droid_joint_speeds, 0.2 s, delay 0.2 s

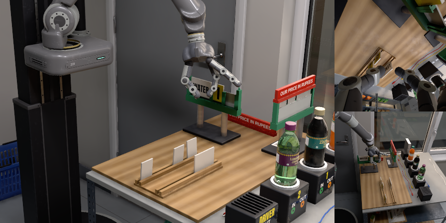R joints -50 28 -14 116 -30 32 8, 527 268 242, 32 -11 -94, 73 66 17, 21, tips 0 -24 176, 30 124 157, 0 21 179, -30 125 157. Torso joints 880. Base. Camera 1774 -1085 865, -68 64 -36, 68 73 1

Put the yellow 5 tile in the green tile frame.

[-0.04, 0.40, -0.27, -0.15, 0.20, 0.02, 0.71, 0.86, 0.000, 0.000, 0.000, 0.000, 0.000, 0.000, 0.000, 0.000, 0.000, 0.000, 0.000, 0.000, 0.000, 0.000, 0.000, 0.00]
